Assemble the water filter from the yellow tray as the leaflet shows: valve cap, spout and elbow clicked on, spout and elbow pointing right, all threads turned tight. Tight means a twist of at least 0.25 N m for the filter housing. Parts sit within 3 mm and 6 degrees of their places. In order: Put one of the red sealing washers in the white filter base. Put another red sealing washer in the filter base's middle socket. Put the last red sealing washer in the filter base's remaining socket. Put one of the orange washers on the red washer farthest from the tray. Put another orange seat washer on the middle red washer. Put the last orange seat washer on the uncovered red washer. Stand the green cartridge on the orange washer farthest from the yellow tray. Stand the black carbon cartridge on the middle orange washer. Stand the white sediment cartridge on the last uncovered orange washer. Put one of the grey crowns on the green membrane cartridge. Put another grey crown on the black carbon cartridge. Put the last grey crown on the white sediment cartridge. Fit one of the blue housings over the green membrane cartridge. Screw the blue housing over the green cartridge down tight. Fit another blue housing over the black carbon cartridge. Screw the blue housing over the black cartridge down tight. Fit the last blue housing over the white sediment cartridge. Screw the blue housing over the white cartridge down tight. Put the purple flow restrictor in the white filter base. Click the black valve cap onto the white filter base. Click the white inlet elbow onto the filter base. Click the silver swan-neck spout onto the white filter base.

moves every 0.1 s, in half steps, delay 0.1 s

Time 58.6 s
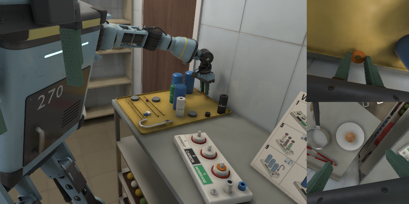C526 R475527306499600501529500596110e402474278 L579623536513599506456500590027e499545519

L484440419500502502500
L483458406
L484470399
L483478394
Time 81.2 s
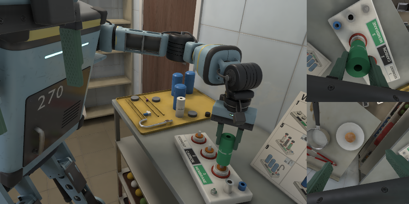C526 R475527306499600501529500596110e402474278 L561600383500600500411500545039e529542454

L500516500
L500518500
L500520500
L500512500
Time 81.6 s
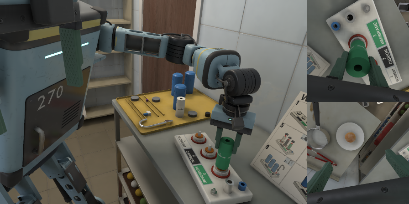C526 R475527306499600501529500596110e402474278 L561604383500600500411500545039e529544453

L500504500
hold
hold
L500500500500500500510
hold
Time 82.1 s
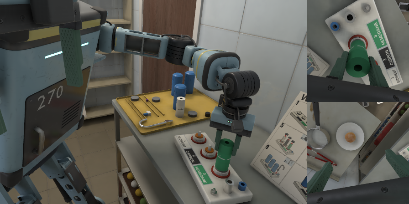C526 R475527306499600501529500596110e402474278 L561605383500600500411500545039e529545453

hold
hold
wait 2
L500480500
L500458502
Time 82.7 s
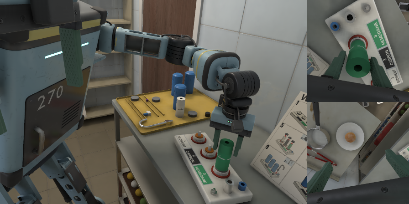C526 R475527306499600501529500596110e402474278 L561605383500600500411500545049e529545453

L503438515
L510434533500500500509
L520450561
L525474587e495480571
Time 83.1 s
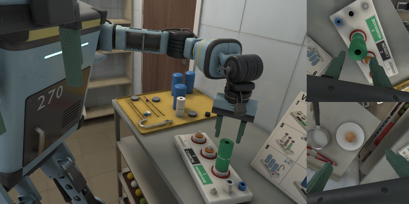C526 R475527306499600501529499596110e402474278 L562593387500600500411500545056e529539457

L528488600500498502500
L530494600
L528502602500498500500
L528500600
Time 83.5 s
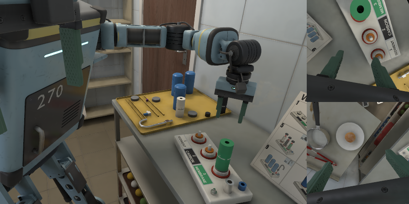C526 R475527306499600501529499596110e402474278 L568589407500600500410500544058e527536473

L530500600
L530500600502498500500
L530500600
L528500600500498500500
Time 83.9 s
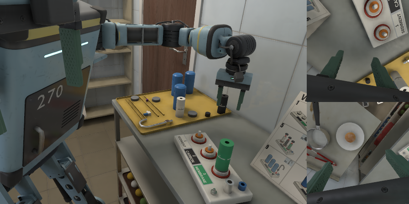C526 R475527306499600501529499596110e402474278 L574589430500600500410500543058e523536488

L530500602
L530500600500498500500
L528500600
L528500600
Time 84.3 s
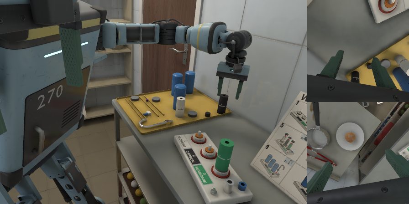C526 R475527306499600501529499596110e402474278 L581589452500600500409500542058e518537497

L528502600500498500500
L530504600
L530510600
L527518596
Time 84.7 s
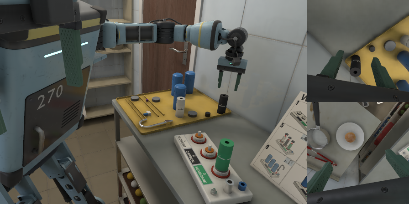C526 R475527306499600501529499596110e402474278 L587590474500600499409500541058e515537502

L525536585502498500500
L521552568
L512554541
L507544516
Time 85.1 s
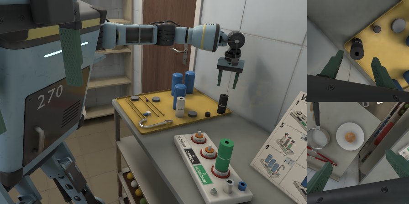C526 R475527306499600501529500596110e402474278 L592597493499600500409500541058e516539501

L502526502
hold
L500500500
hold
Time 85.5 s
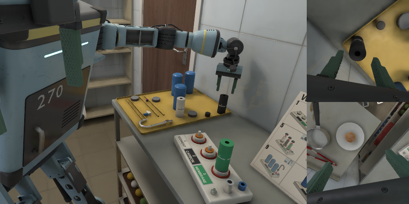C526 R475527306499600501529500596110e402474278 L593603495500600500409500541058e516542500

L500504500
L502520500
L502538500
L502548498
